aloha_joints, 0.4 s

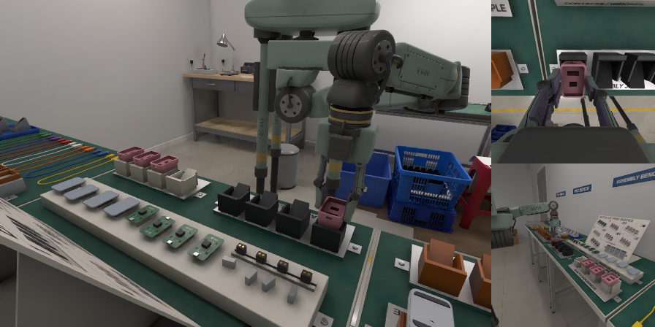R joints -79 99 73 116 74 100 153, 621 137 55, 0 -1 -100, -22 -98 1, 41. Torso joints 619. Base. Camera 1068 118 309, -87 -29 -39, -32 95 1
[-1.374, 1.732, 1.282, 2.024, 1.289, 1.745, 2.663, 0.34, 0.619, 0.000, 0.000, 0.000]

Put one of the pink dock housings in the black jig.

[-1.376, 1.726, 1.291, 2.029, 1.299, 1.739, 2.662, 0.30, 0.619, 0.000, 0.000, 0.000]
